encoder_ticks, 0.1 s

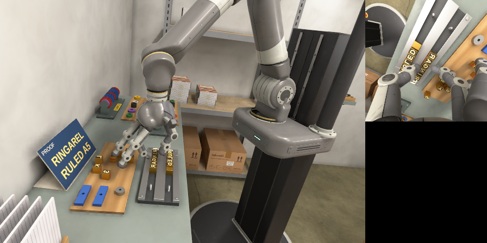R joints 4 22 9 117 -19 53 -14, 514 30 74, -5 -1 -100, 99 14 -5, 25, tips 0 -25 176, 30 117 163, 0 23 178, -30 117 163. Torso joints 684. Base. Camera 726 636 463, -40 -83 -39, -91 38 13
2094,2294,2151,3374,1835,2649,1887,25,0,-25,176,30,117,163,0,23,178,-30,117,163,684,0,0,2048

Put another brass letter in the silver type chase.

2172,2313,2188,3347,1807,2633,1627,26,0,-26,176,30,124,157,0,24,178,-30,124,157,684,0,0,2048
